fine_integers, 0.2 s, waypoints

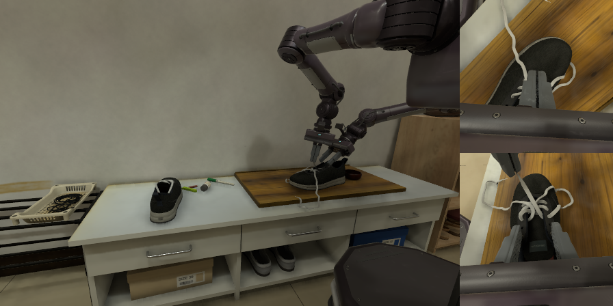R 488 32 530, -8 77 -64, 99 11 0, 41. L 447 130 555, -1 19 -98, 73 68 12, 1. Base. Camera -331 704 808, 94 -25 -25, -25 -97 2
48816,3201,53025,-15894,-17712,-7533,4069,44692,12951,55523,-12039,-27972,-2536,121,0,0,0

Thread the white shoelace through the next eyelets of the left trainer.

48999,2991,52852,-16005,-17749,-7501,4000,44487,14674,56417,-14459,-27125,-4969,0,9,3,2
